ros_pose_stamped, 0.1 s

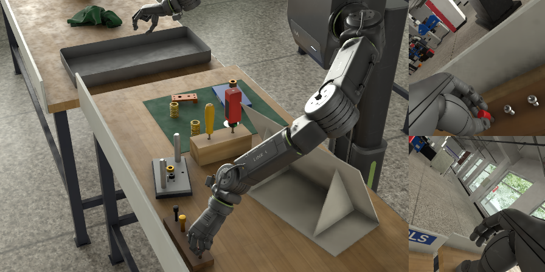R 524 -447 295, 39 -19 -90, 81 -39 44, 29, tips 12 19 105, 20 60 106, 5 59 106, -8 34 56, -17 33 50. L 576 388 52, 3 1 -100, -91 -42 -3, 8, tips 13 -27 105, 21 -48 106, 5 -47 106, -8 -34 53, -17 -33 48. Base. Camera 873 1370 1093, -25 -79 -56, -95 31 -1
right_pose: {position: {x: 0.5239, y: -0.4472, z: 0.2945}, orientation: {x: 0.825, y: 0.519, z: 0.118, w: 0.190}}
right_gripper: {position: 0.0287}
right_thumb: {thumb_x: 0.0122, thumb_y: 0.0186, thumb_z: 0.1047}
right_index: {index_x: 0.0197, index_y: 0.0602, index_z: 0.1057}
right_middle: {middle_x: 0.0054, middle_y: 0.0595, middle_z: 0.1056}
right_ring: {ring_x: -0.0080, ring_y: 0.0339, ring_z: 0.0556}
right_little: {little_x: -0.0175, little_y: 0.0329, little_z: 0.0498}
left_pose: {position: {x: 0.5760, y: 0.3877, z: 0.0516}, orientation: {x: -0.844, y: 0.537, z: -0.008, w: 0.014}}
left_gripper: {position: 0.0078}
left_thumb: {thumb_x: 0.0128, thumb_y: -0.0273, thumb_z: 0.1047}
left_index: {index_x: 0.0207, index_y: -0.0478, index_z: 0.1057}
left_middle: {middle_x: 0.0054, middle_y: -0.0474, middle_z: 0.1056}
left_ring: {ring_x: -0.0083, ring_y: -0.0336, ring_z: 0.0526}
left_little: {little_x: -0.0175, little_y: -0.0328, little_z: 0.0475}
base: {forward: 0.0000, left: 0.0000, turn_left: 0.000}

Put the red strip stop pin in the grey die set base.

right_pose: {position: {x: 0.5232, y: -0.4469, z: 0.2947}, orientation: {x: 0.825, y: 0.519, z: 0.119, w: 0.189}}
right_thumb: {thumb_x: 0.0123, thumb_y: 0.0188, thumb_z: 0.1048}
right_middle: {middle_x: 0.0054, middle_y: 0.0595, middle_z: 0.1055}
right_ring: {ring_x: -0.0080, ring_y: 0.0340, ring_z: 0.0547}
right_little: {little_x: -0.0173, little_y: 0.0329, little_z: 0.0499}
left_pose: {position: {x: 0.5741, y: 0.3779, z: 0.0940}, orientation: {x: -0.837, y: 0.548, z: -0.007, w: 0.013}}
left_gripper: {position: 0.0000}
left_thumb: {thumb_x: 0.0135, thumb_y: -0.0320, thumb_z: 0.1036}
left_index: {index_x: 0.0200, index_y: -0.0448, index_z: 0.1048}
left_middle: {middle_x: 0.0053, middle_y: -0.0452, middle_z: 0.1047}
left_ring: {ring_x: -0.0084, ring_y: -0.0337, ring_z: 0.0524}
left_little: {little_x: -0.0171, little_y: -0.0327, little_z: 0.0473}
